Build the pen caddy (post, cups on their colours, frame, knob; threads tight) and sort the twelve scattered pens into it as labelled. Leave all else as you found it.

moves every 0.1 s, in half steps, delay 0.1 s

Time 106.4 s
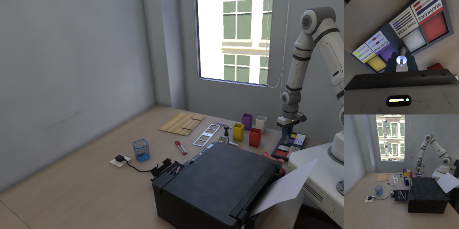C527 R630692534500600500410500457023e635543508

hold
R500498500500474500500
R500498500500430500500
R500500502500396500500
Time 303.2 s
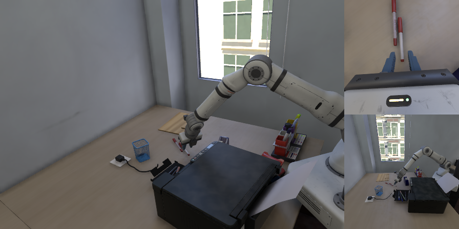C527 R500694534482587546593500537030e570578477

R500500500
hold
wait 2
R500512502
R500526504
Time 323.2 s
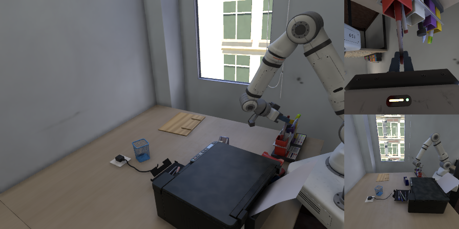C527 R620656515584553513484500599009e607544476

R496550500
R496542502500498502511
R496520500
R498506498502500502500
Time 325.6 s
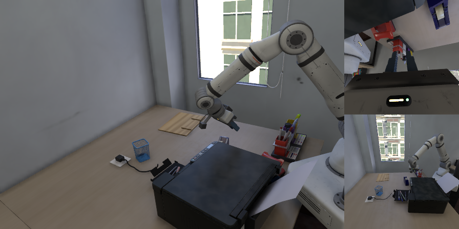C527 R551648493557578526450507587021e591547457

R365506452485478523500
R365512452487478521500
R365514452487478521500
R367518451487478521500
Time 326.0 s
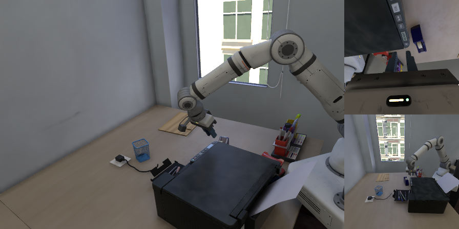C527 R524649483541588526437507577021e583553452

R367520453489478521500
R367524451489480519500
R369526451491482517500
R377526457491484515500
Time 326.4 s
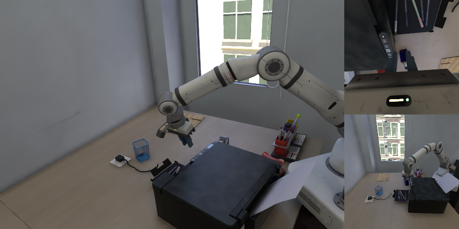C527 R497652473525594523426504567021e571564449

R392526462493486514500
R420520472495492510500
R449514483496496506500
R476508493498498504500
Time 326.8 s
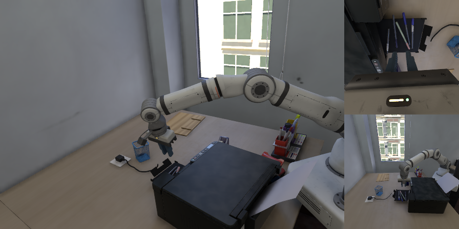C527 R478657466517596521420501560021e560581446

hold
hold
hold
hold
R500500500
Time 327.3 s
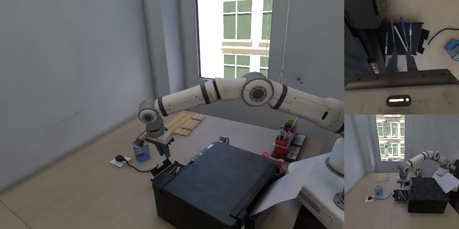C527 R476657465515597520420500560021e559584446

R500500500500502500500
R498506500502516502500
R498514500502534504500
R498524498504562506500
R498530496505584510500
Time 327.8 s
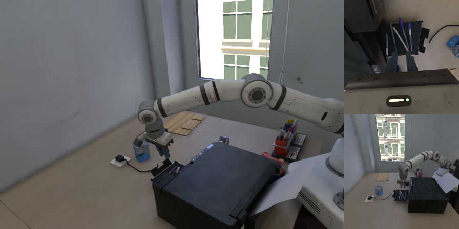C527 R476658465516597520427498568021e558586446

R498532496507598512500
R498530496507602512500
R498528496507604512500
R496528496507604512500
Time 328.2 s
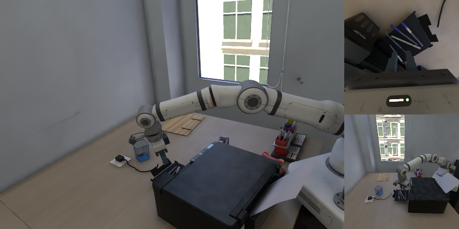C527 R475665464519597512482491598021e555592448

R496526496507604512500
R496526496507604512500
R494526496507604512500
R494524496507604512500
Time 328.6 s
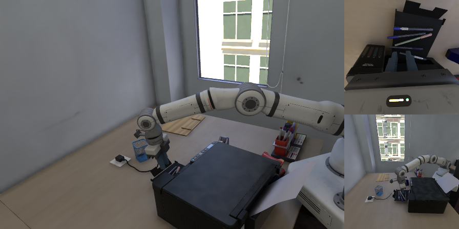C527 R475670464517598504553488584021e555594450

R494524498507606512500
R494526500507606512500
R492528500507604512500
R492532498507602512500
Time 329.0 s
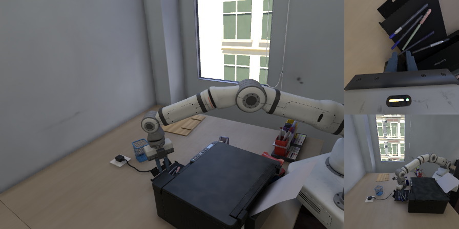C527 R473675463510599498596491526021e556592451

R492536498507596512500
R494538500507584510500
R496540500504552506500
R498536500
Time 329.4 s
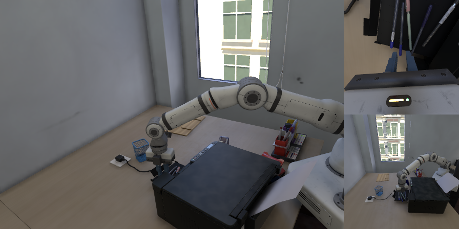C527 R472683463502600499592498461021e557590451

R500524500
hold
hold
hold
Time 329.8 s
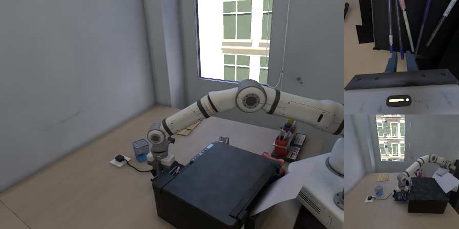C527 R471688463501600500588500453021e556592451

R497498490488500507503
R493498482479500513500
R491500482477500513500
R491506484481498511500
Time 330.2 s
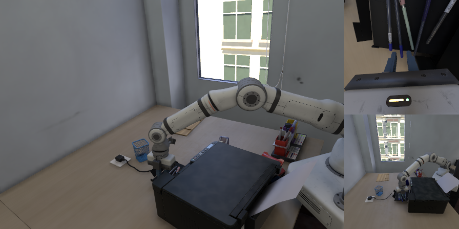C527 R471688462496600493588500453024e557590452

hold
R500502498496500502500
R500498500
R500500500
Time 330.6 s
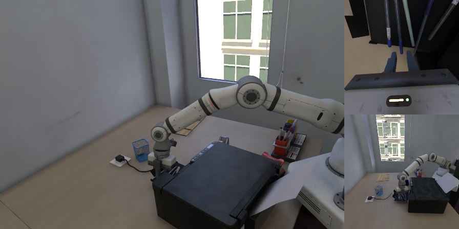C527 R470689460492598485588500453024e557590454

hold
R500502500
R500506500
R500510500
R500510500
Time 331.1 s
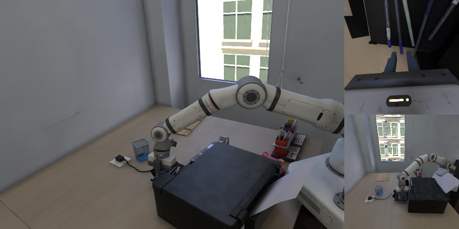C527 R470689460492598485588500453024e557590454

R500510500
R498510500
R500512500
R500512500
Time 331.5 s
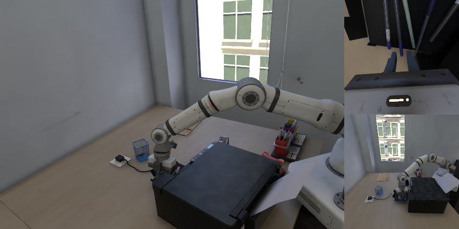C527 R470691460492598485588500453024e557592454

R500512500
R500508500
R500506500
R500506500
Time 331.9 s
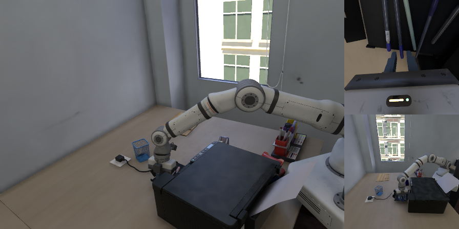C527 R470694460492598485588500453024e556593454

R500508500
R500508500
R502508500
R500500500
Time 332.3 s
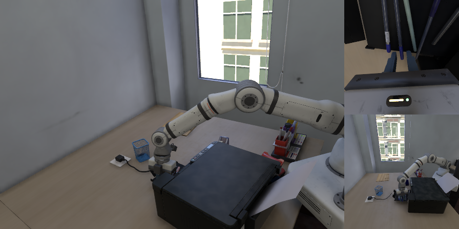C527 R469695460491598485588500453024e556594454

hold
hold
hold
hold
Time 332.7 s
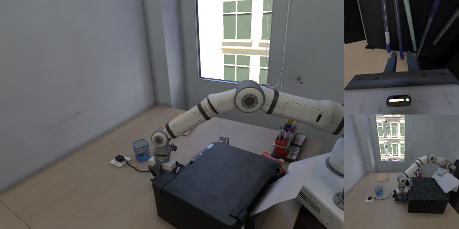C527 R469695460492598485588500453024e556594454

hold
R502500500500500500476
hold
hold
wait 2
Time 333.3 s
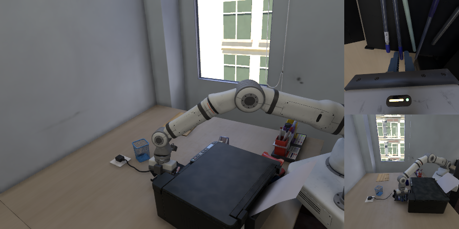C527 R470695460492598484588500453009e556593454

hold
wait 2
R500478500
R502454500
R510426503496494498500
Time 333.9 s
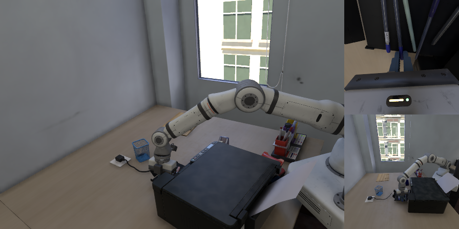C527 R470694460492598484588500453008e556593454

R524416507492486492500
R551406517487478489500
R575402524483474487500
R594404533479470485500
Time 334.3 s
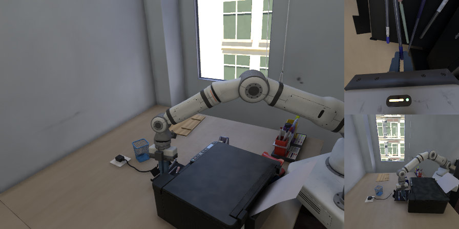C527 R475678461497598479592495461008e560583456

R602410534477466481500
R604414536477464481500
R608414536475462479500
R612418538475460479500
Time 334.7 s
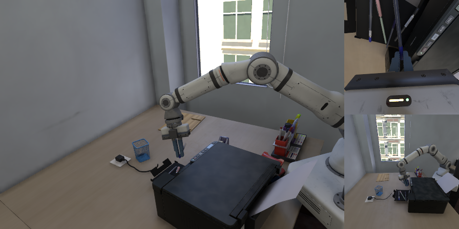C527 R494659468513593466597481484008e570570462

R615426542473458478500
R619434545473458478500
R625444547473456478500
R629454549471456478500
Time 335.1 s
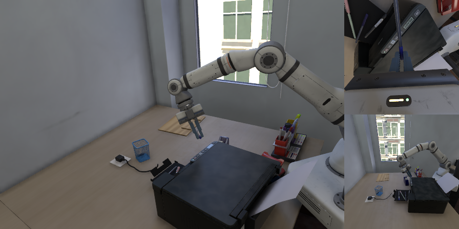C527 R517643476536583457593468516008e577563468

R631464551471454478500
R633476554471454476500
R633484556473454476500
R633490556471454476500
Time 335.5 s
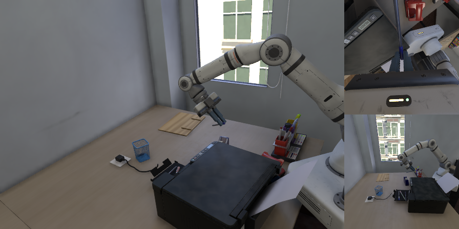C527 R543636486560567456578462550008e584559472

R634492558471454478500
R632494559473454478500
R630494561473454478500
R630494561473456478500
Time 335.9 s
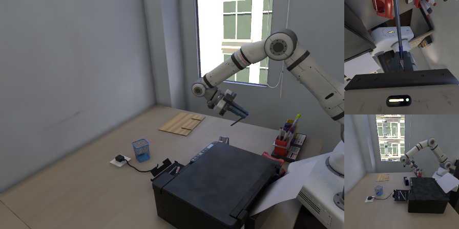C527 R570634497581548467553465578008e589555475

R630494561473458480500
R630494561475458481500
R628496561477460481500
R626496563477462481500
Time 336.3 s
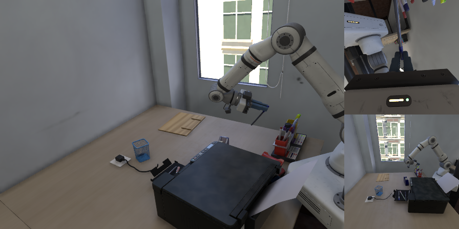C527 R596632509594531484524476594008e596551477

R626498563477464483500
R626506561479466485500
R617516557481468487500
R585540543485474489500
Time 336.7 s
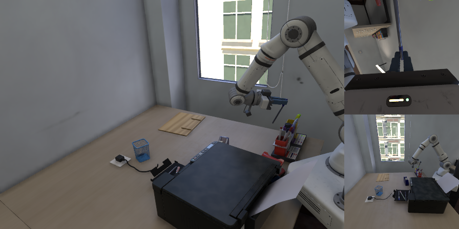C527 R621632521598519504498491600008e605547480

R548562527489480491500
R517562513494488494500
R502548506
R500524500
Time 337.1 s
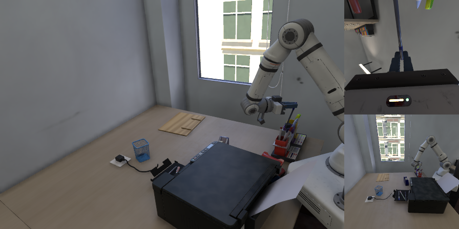C527 R633642527598513516484500599008e605551486

R500510500
hold
hold
hold
R498518498
